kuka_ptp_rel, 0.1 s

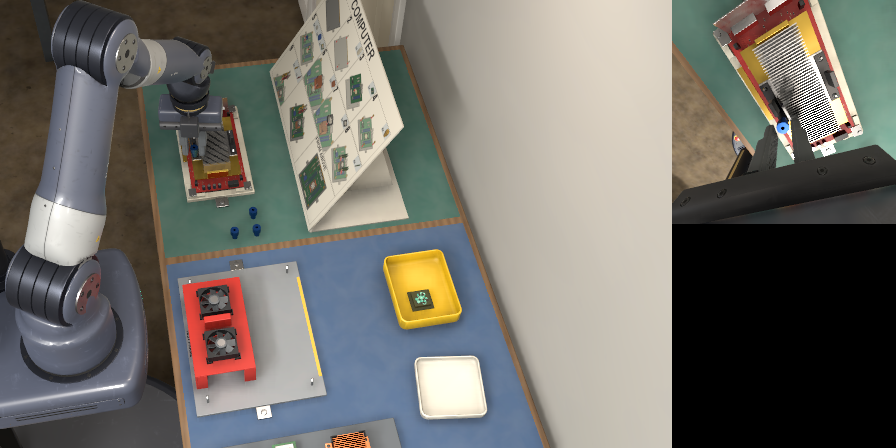R joints -56 39 91 0 50 -23, 305 369 878, -1 0 -100, 98 -19 -1, 20. Torso joints 484. Base. Camera 236 -845 2269, 17 57 -80, 98 -21 6

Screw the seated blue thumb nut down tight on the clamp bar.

PTP_REL {A1 0.05, A2 0.10, A3 -0.27, A4 -0.03, A5 0.21, A6 -12.87}
